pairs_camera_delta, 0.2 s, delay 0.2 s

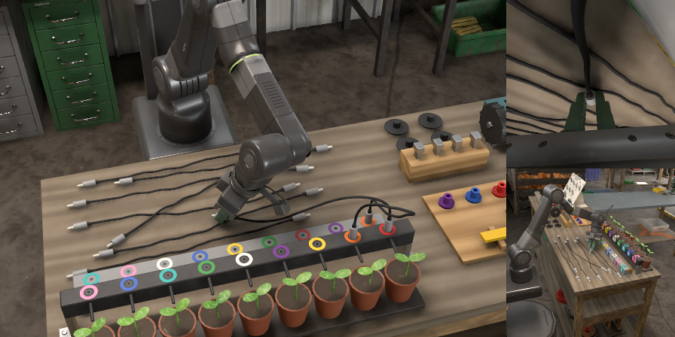R -62 96 1412, -37 53 76, -47 60 -64, 12. Base. Camera 1056, -1 -73 -68

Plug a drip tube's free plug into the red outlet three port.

position x=+30 y=-28 z=-47 rotation rx=-7.6 ry=+9.7 rz=-9.5 grip=-12 | base forward=+0 left=+0 turn_left=+0.0
